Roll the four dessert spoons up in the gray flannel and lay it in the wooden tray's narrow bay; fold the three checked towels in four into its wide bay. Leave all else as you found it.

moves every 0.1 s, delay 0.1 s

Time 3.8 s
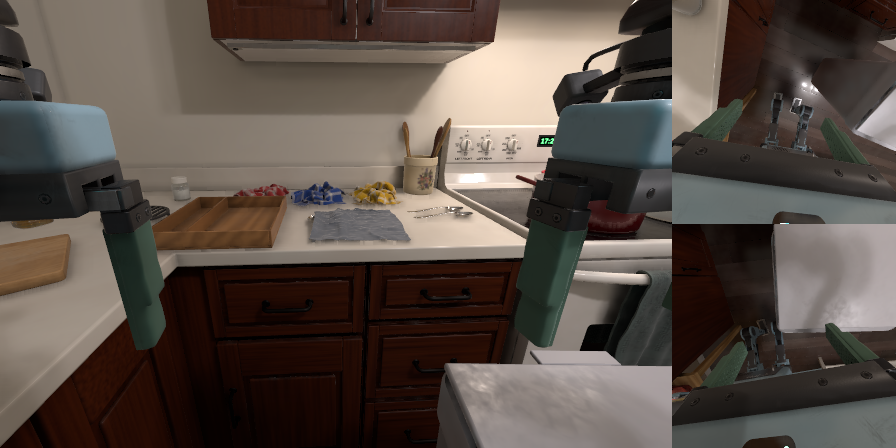C519 R542530291500600500598500518110e609512281 L454530285501600500598499519110e392505251 E489519

hold
E500507
E491517
E461516
E424510
E389504
E365501
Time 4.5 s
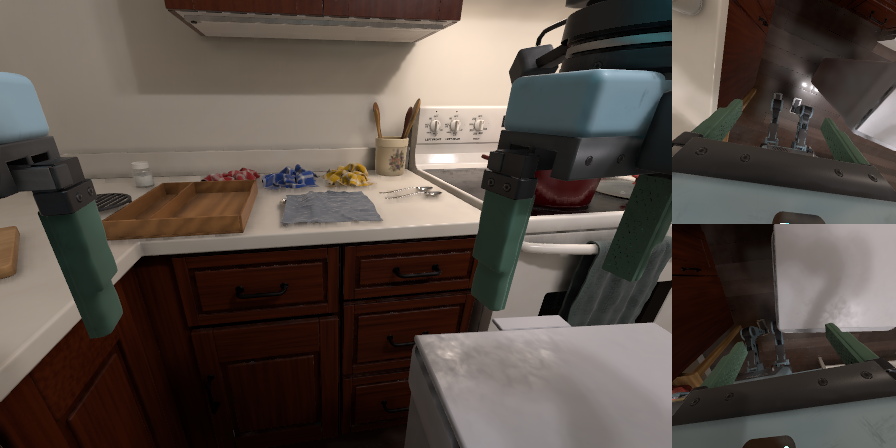C523 R529529299500600500593500537110e597511302 L444529276500600500593499538110e389503230 E478523

E349500
E343500
E378533
E429572
E471594
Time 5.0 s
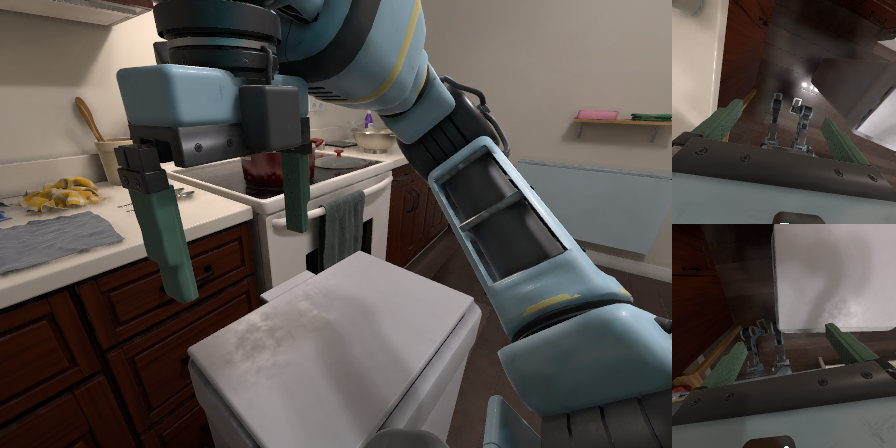C525 R475528302500600500546500589110e525510349 L426528229500600501545499589110e415503159 E437525

E491588
E497563
hold
hold
hold
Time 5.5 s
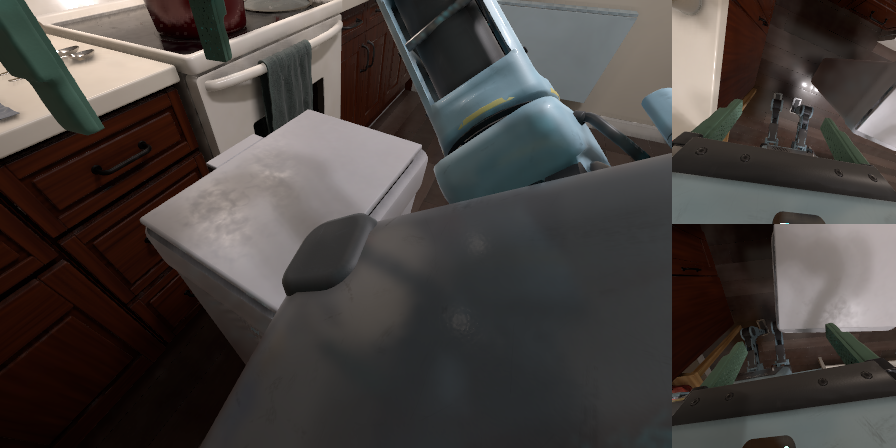C548 R468520303500600500536500593110e512502355 L426520225500600501536499593110e422494154 E431548

hold
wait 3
E500496
E500481
E500456
E500427
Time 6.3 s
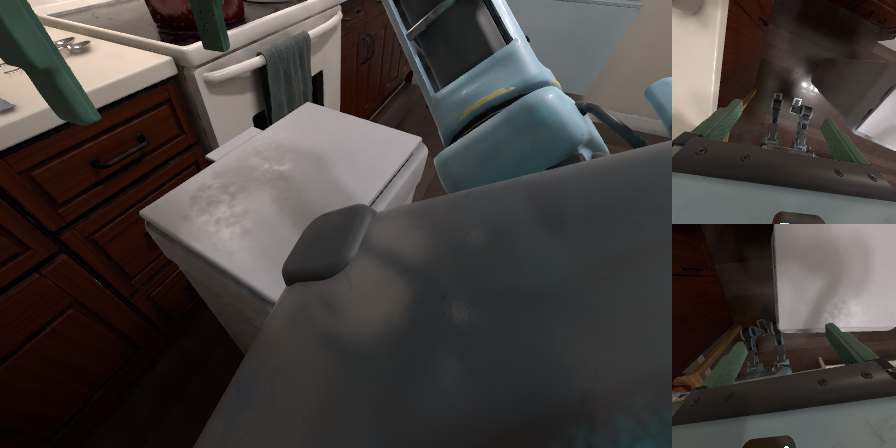C546 R468520303500600500536500593110e512502354 L426521225500600501536499593110e422495154 E431546

E500399
E541416
E593449
E637480
E658494
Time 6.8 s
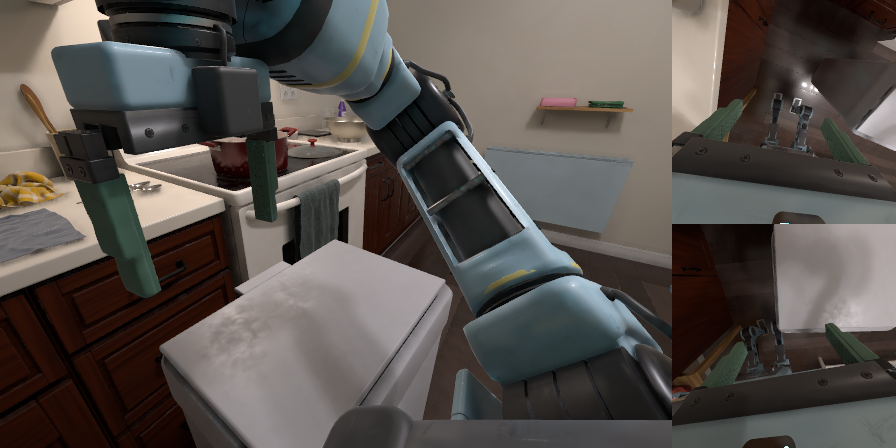C524 R479528303500600500550500587110e530510348 L426528232500600501549499587110e411503163 E440524

E664498
E659499
E646500
E600527
E554549
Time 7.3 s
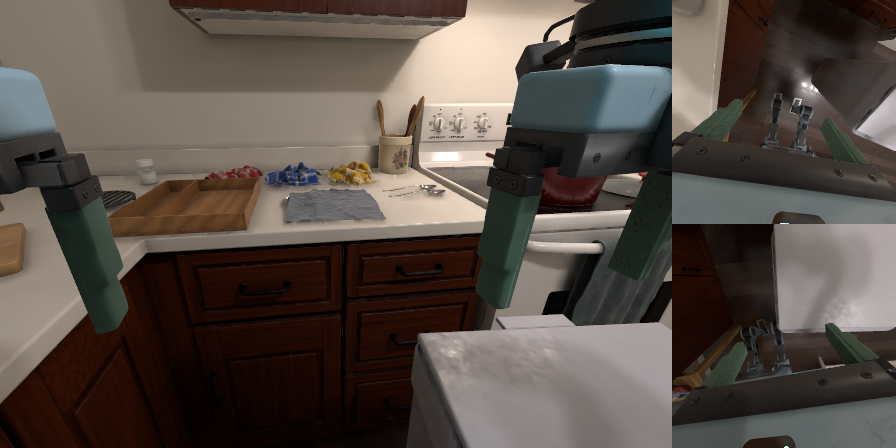C523 R542529291500600500598500518110e609511281 L454529285501600500598499519110e392503251 E489523

E520554
E506538
hold
hold
hold
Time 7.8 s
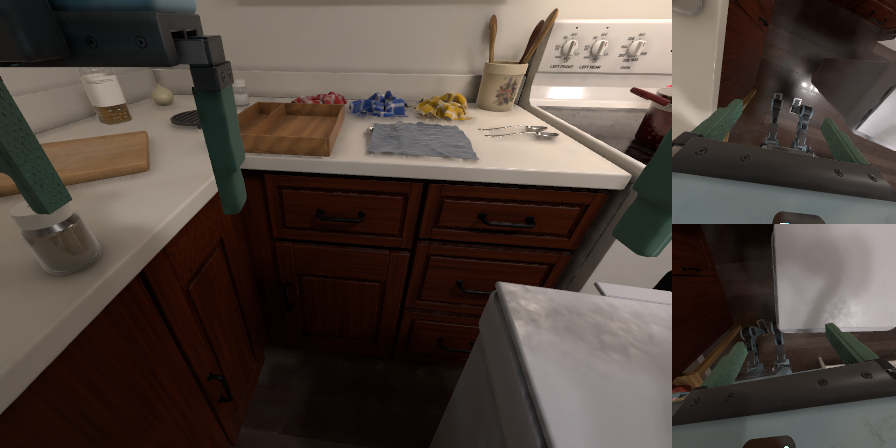C535 R553524283500600500600500500110e617506261 L465524294501600500600499500110e398499272 E500535

hold
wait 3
B499498499
B498495498
B497491497
B496487496
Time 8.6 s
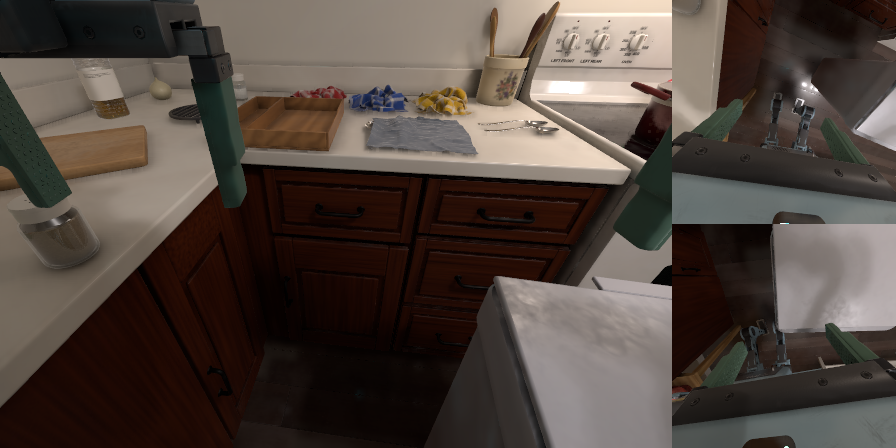C535 R553524283500600500600500500110e618506260 L465524294501600500600499500110e399499272 E500535

B495483494
B494480492
B493477491
B492474491
B490471490
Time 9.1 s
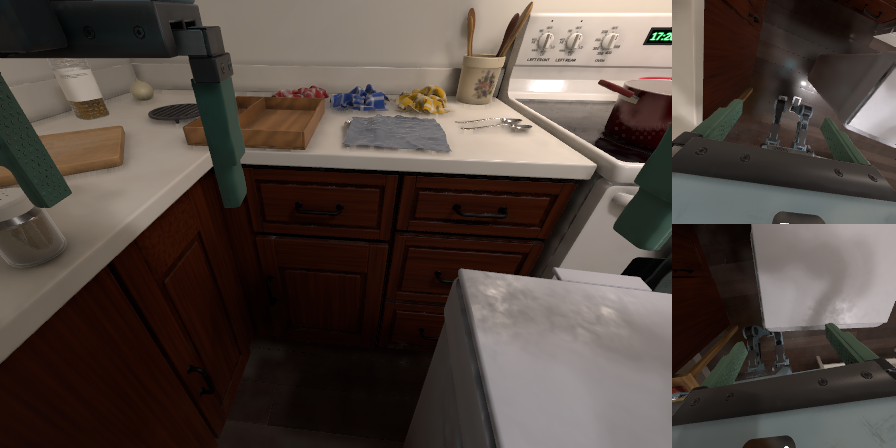C535 R553524283500600500600500500110e619506260 L465524294501600500600499500110e400499272 E500535

B489469489
B489467488
B489466487
B489464487
B488463487
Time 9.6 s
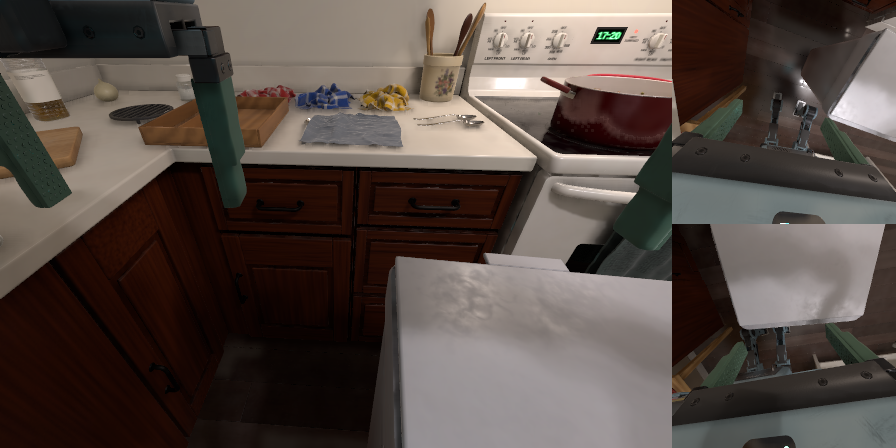C535 R553524283500600500600500500110e620506259 L465524294501600500600499500110e400499272 E500535

B487463486
B487463486
B488463486
B489464487
B489465487
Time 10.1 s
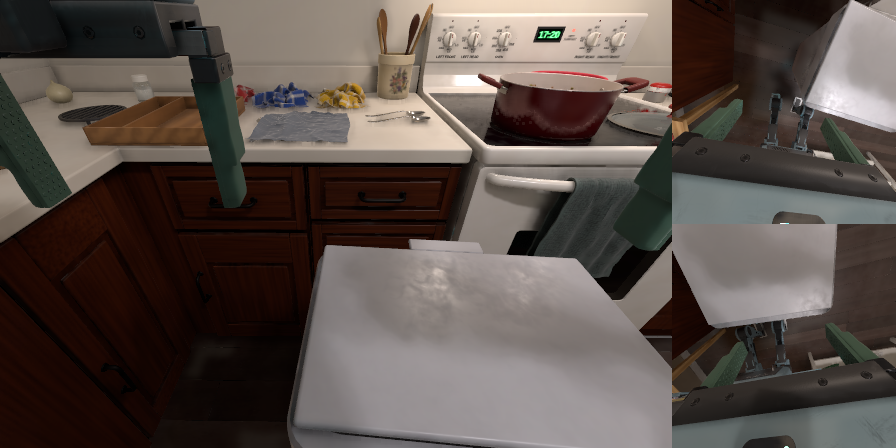C535 R553524283500600500600500500110e617506261 L465524294501600500600499500110e398499272 E500535

B489466488
B489468488
B490470489
B491473490
B492476491
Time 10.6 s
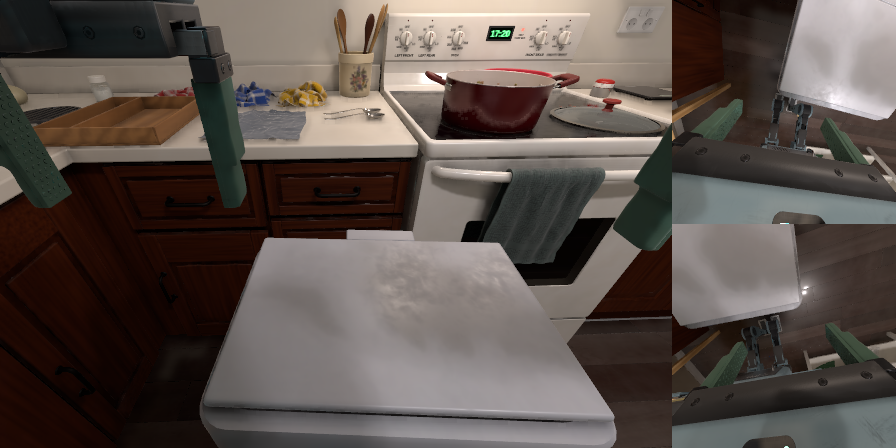C535 R553524283500600500600500500110e619506260 L465524294501600500600499500110e399499272 E500535

B493479492
B495482494
B496486495
B497489496
B498493498
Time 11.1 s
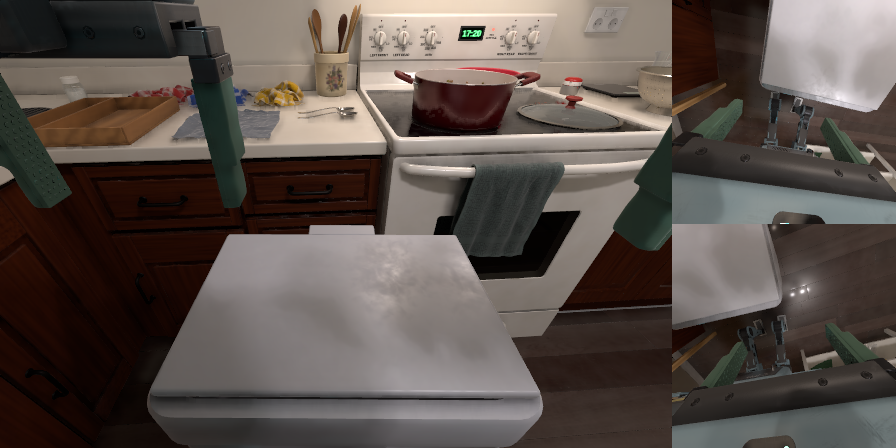C535 R553524283499600500600501500110e618506260 L465524294501600500600499500110e398499272 E500535

hold
hold
hold
hold
hold
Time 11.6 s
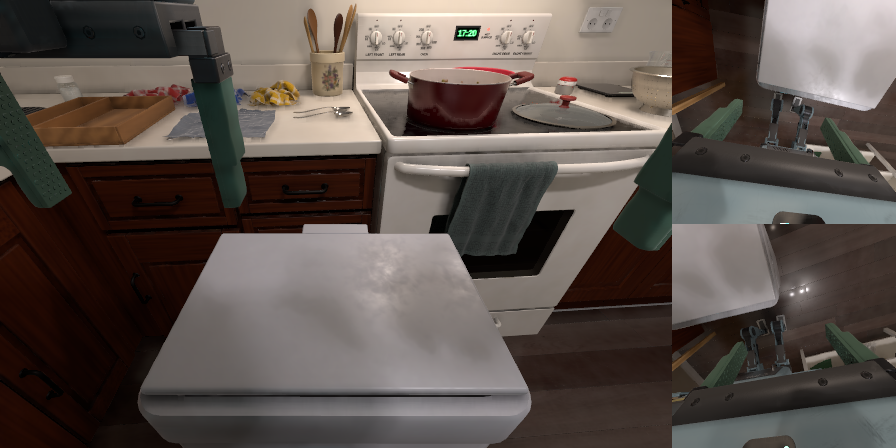C535 R553524283500600500600500500110e617506261 L465524294501600500600499500110e398499272 E500535

R501504503498503502500 L497504502498497498500
R502508506496506504500 L493508504496494496500
R504513510494508506500 L490513506494492494500
R504516512493510507500 L488516507493490493500
R505517513492512508500 L486517508492488492500
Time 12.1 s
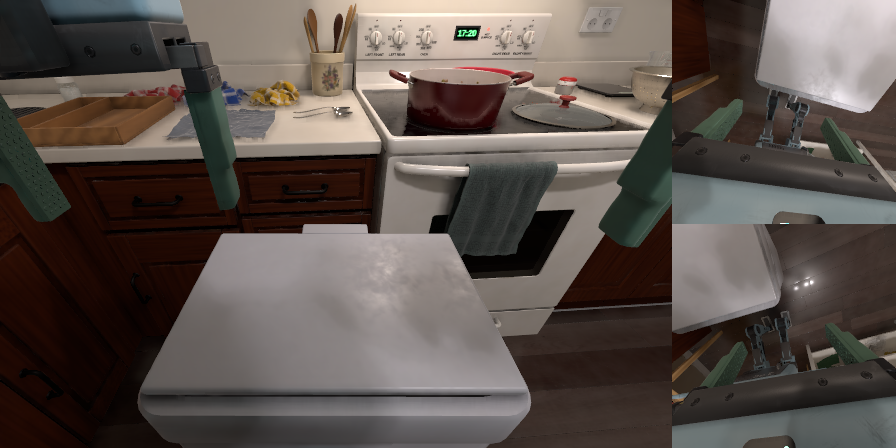C535 R554527286494600495600506492110e619509261 L463528295506600495599494508110e394502272 E500535

R504517513492512508500 L486517509492488492500
R505517512492512508500 L486517509492488492500
R505517513492512508500 L486517508491488492500
R504517514492512509500 L487516508491488491500
R504517514492512509500e508513495 L487516509492488492500e482516491
